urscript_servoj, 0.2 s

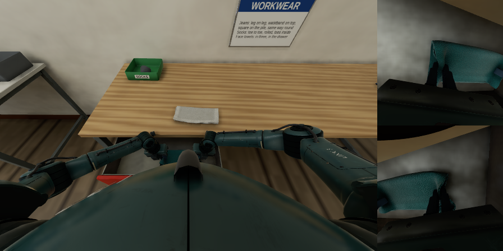R joints 56 22 -105 78 63 -47 67, 408 -57 702, 4 20 -98, 1 -98 -20, 7. L joints 33 34 -69 83 53 -61 44, 403 144 703, 3 -22 -98, -2 -98 22, 13. Torso joints 464. Base. Head 0 52. Camera 104 0 1385, 62 0 -79, 0 -100 0
servoj([0.9724, 0.3856, -1.8277, 1.3607, 1.1003, -0.8232, 1.1677]) # right
rq_move(239) # right
servoj([0.5691, 0.5941, -1.2050, 1.4555, 0.9293, -1.0569, 0.7669]) # left
rq_move(225) # left
set_torso([0.464])
set_base([0.000, 0.000, 0.0000])
set_head([-0.0013, 0.9078])

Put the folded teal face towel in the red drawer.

servoj([0.9595, 0.3535, -1.8362, 1.3152, 1.0869, -0.8351, 1.1724]) # right
rq_move(244) # right
servoj([0.5666, 0.5689, -1.2155, 1.4200, 0.8992, -1.0557, 0.7787]) # left
rq_move(240) # left
